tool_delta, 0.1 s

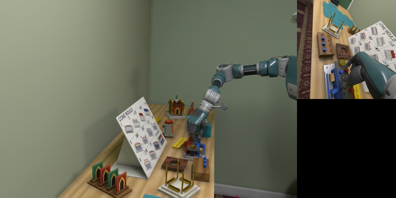R 261 510 1291, 0 100 0, -80 0 -60, 11, tips 15 29 125, 15 65 125, 6 43 74, -10 40 66, -21 39 60. Base. Camera 617, 1 24 97, 100 -3 0

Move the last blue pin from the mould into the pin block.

R500501505500500500501t500500500i500499500m500500499r500500499l500500500 B500500500
